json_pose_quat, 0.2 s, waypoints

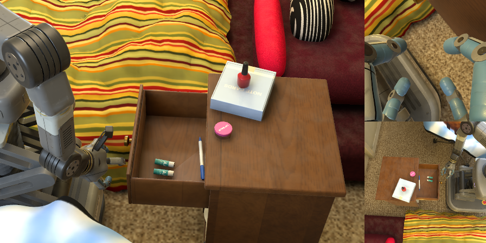R 293 -54 45, 27 58 -77, 18 -81 -55, 55, tips 0 -34 123, 34 0 123, 0 34 123, -35 0 123. Camera 499 -915 1126, -2 69 -73, 100 5 2
{"arm": {"position": [0.293, -0.054, 0.045], "rotation": [0.303, -0.938, -0.045, -0.159], "gripper": 0.055, "thumb": [0.000, -0.034, 0.123], "index": [0.034, 0.000, 0.123], "middle": [0.000, 0.034, 0.123], "ring": [-0.035, 0.000, 0.123]}}

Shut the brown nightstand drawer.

{"arm": {"position": [0.305, -0.054, 0.046], "rotation": [0.302, -0.939, -0.045, -0.159], "gripper": 0.056, "thumb": [0.000, -0.035, 0.123], "index": [0.035, 0.000, 0.123]}}
